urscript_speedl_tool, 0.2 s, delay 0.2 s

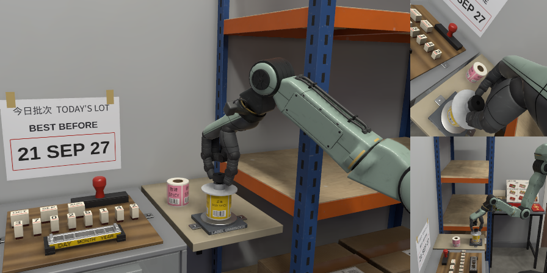R 38 269 843, -1 100 0, -62 0 78, 21, tips 19 27 149, 21 83 150, 8 53 85, -14 49 76. Base. Camera 1270, 0 21 98, 100 -2 0

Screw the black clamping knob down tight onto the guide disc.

speedl(in_tool([0.000, 0.000, 0.000, 0.00, 0.00, 0.00]), a=5)
rq_move(248)
set_thumb([0.002, 0.030, 0.001])
set_index([0.006, -0.027, 0.001])
set_middle([0.000, 0.000, 0.000])
set_ring([0.000, 0.000, 0.000])
set_base([0.000, 0.000, 0.00])
